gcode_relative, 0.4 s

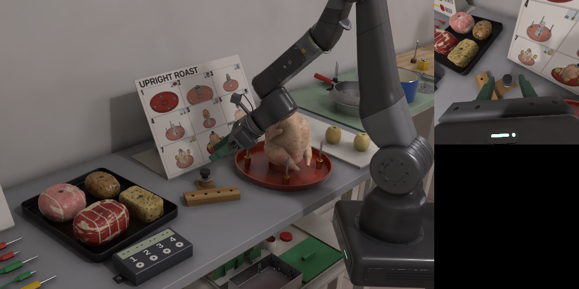R 494 -204 110, 73 -11 -68, -14 -99 0, 52. Camera 485 1054 763, 0 -89 -45, -100 -2 2

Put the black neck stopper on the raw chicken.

G91 G1 X20.1 Y-3.5 Z-44.8
